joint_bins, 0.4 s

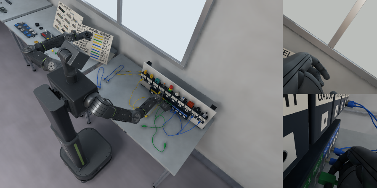R joints 37 23 -25 54 -13 -65 121, 653 -411 51, 54 -2 -84, -3 -100 1, 4, tips 13 26 90, 15 49 94, 5 37 53, -8 35 47, -18 35 43. L joints -47 73 49 113 100 -19 60, 503 400 390, 55 -79 -26, -82 -57 0, 14, tips 14 -21 90, 14 -58 91, 5 -37 62, -9 -33 56, -18 -33 50. Torso joints 800. Base. Camera -279 -700 1390, 51 33 -79, 67 -74 13

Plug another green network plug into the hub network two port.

130 127 128 123 127 130 128 0 128 128 128 128 128 128 128 128 128 128 128 128 128 128 128 128 128 128 128 128 128 128 44 128 128 128 128 128 128 128 128 128 128 128 128 128 128 128 128 128 128 128
